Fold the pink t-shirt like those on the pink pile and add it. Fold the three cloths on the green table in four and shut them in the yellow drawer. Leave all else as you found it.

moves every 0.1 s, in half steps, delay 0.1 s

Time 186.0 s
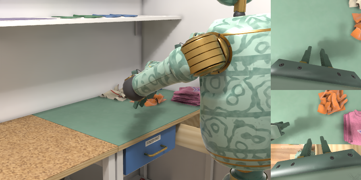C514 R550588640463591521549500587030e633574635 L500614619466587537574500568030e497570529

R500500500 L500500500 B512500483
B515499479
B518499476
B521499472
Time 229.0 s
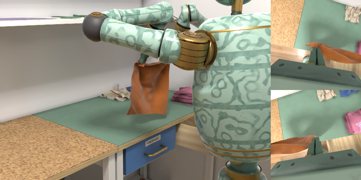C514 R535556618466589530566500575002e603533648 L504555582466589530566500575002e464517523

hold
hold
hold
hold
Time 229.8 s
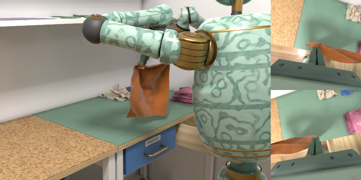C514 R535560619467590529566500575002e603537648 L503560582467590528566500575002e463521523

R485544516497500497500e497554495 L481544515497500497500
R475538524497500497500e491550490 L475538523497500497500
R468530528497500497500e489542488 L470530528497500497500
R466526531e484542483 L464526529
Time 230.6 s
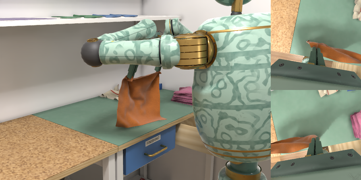C514 R522574630471593525566501575002e597556642 L489575594472593525566500575002e463540523

R466530529 L468528528
R468530528500500500500 L466530529
R468530528e479532474 L466532529
R466530529 L468532528500500500500
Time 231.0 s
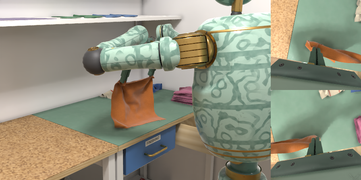C514 R514581637472593524566500575002e593563637 L481581600472593524566500575002e464547524

R466532529 L468532528
R468532528 L468532528
R470534528 L470532528
R470534528 L470534528e513532509
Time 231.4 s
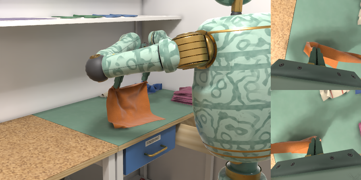C514 R508588643472593524566501575002e590565633 L475588606472593524566501575002e465551526

R469534526 L469536526e515532511
R471534523 L473534525
R476528520 L478528520
R483518514 L485520514
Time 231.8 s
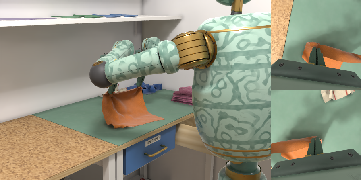C514 R501597649472593524566501575002e585566629 L468597612472593524566501575002e469558529

R491506506 L494508508
R498500500
hold
hold
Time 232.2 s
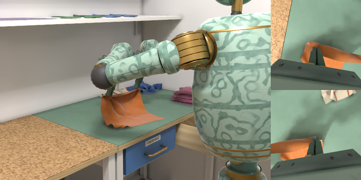C514 R500598650471593525566501575002e585565629 L467598613472593524566500575002e469559529

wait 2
R507488494 L507488494
R513478487 L514478489
R520466481 L520466481
R525458477 L527458475
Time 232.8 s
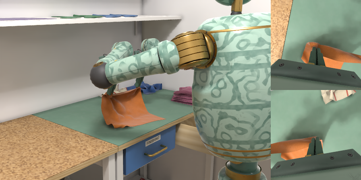C514 R501595648471593525566501575002e587566630 L469595611472593524566500575002e468557528

R529454475501500498500 L531456474
R530454472 L531456474
R531456474 L532456472
R533456474 L532458472
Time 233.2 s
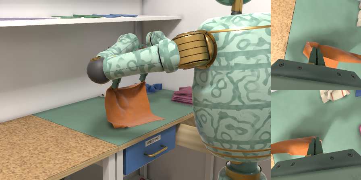C514 R508585643472593525566500575002e589564633 L475585606472593525566500575002e465551526

R532458472 L533458474
R534460471 L534458471
R534458471498498499500 L536460471498498499500
R536458471497498497500e521442536 L536462471497498497500
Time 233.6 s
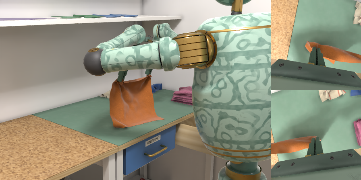C514 R514578637472593525566500575002e592561636 L481578600471593525566500575002e464545525

R536460471497500495500e521432536 L536460471497500495500
R536460471495500495500 L536460471497500495500
R536458471495500495500 L536460471495500495500
R538460470495500495500 L538462470495500495500
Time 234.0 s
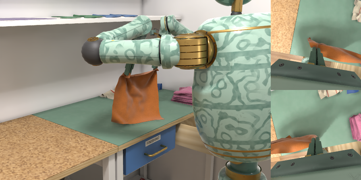C514 R523568630474594523566500575002e597546644 L490568593474594523566500575002e463533524

R540464470495500495500 L540464470
R542468467495500495500 L542468467497500495500e504462501
R543474463495500495500 L543476465495500495500e505468503
R545480463495500495500 L545482465495500495500e504468501
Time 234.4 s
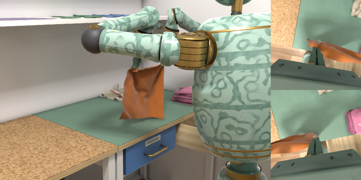C514 R531561624477595520566500575002e601536647 L499561586477595520566500575002e463524524

R546488462494500493500 L546490462494500493500e507472502
R548496460494500493500 L548496460494500493500e504478501
R546502458494500493500 L546502460494500493500
R546502460494500493500e511484504 L546504460494500493500
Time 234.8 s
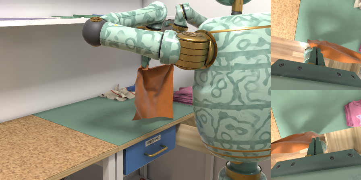C514 R541559615481597517566500575002e605529649 L509560578481597517566500575002e464519524

R548504458494500491500 L546504460494500493500e508466500
R544508461492500492500 L545508463492500494500e512462499
R534522469492500494500 L534522469492500494500e504480501
R520540481494500493500 L520538481494500493500e499512502
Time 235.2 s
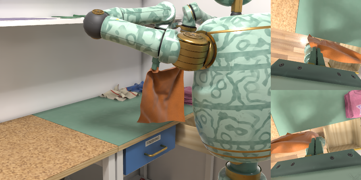C514 R551561607486598512566500575002e607528649 L518561570485598512566500575002e466513524

R508552492 L508552492
R501556498 L500556500
R502556500 L502556500
R502558500e505560497 L501556498
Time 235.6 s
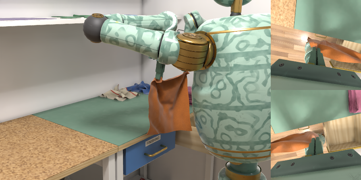C514 R552573606489599511566499575002e607538650 L520573569488599510566500575002e464521526

R500558500e507562494 L501558498
R500556498e506558492 L500558500
R500546500 L500546500
R502532500 L502530500
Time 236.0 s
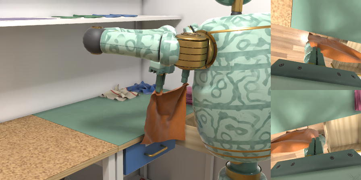C514 R552585605489599510566500576002e609550648 L520586569488599510566500575002e464531527

R502516500 L502514500
hold
L500500498
hold
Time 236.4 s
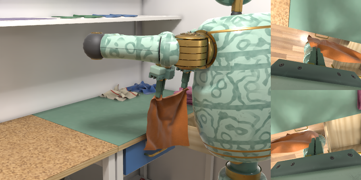C514 R552588606489599510566500575002e609552648 L520588569488599510566500575002e464533527

hold
hold
hold
hold
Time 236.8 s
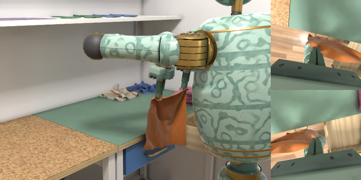C514 R552588606489599510566500575002e609552648 L520589568488599510566500575002e464533527

hold
hold
hold
hold
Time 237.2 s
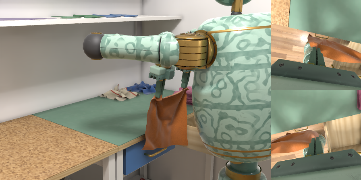C514 R552588606489599510566500575002e609552648 L520589568488599510566500575002e464533527

hold
hold
R497508503 L497506503
R493518506 L491516506
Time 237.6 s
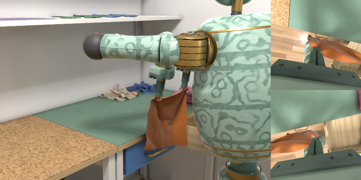C514 R552588606489599510566500575002e609553648 L520589569488599510566500575002e464533527

R488526511 L486526511e498534492
R483532514500500502500 L483532514
R479534517 L479534517502498501500
R477532518502500501500 L477532518
